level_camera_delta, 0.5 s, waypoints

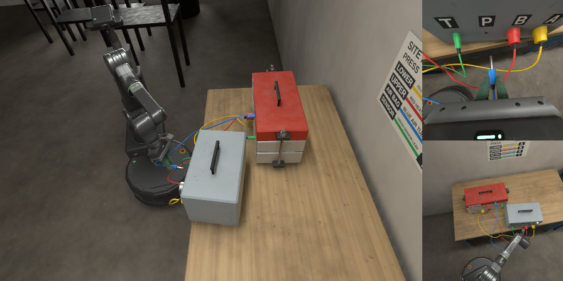R -269 866 666, 30 93 -21, -22 -15 -96, 15. Base. Camera 1800, -8 73 68, 99 10 0

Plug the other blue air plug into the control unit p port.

R548520490497495500485 B500500500
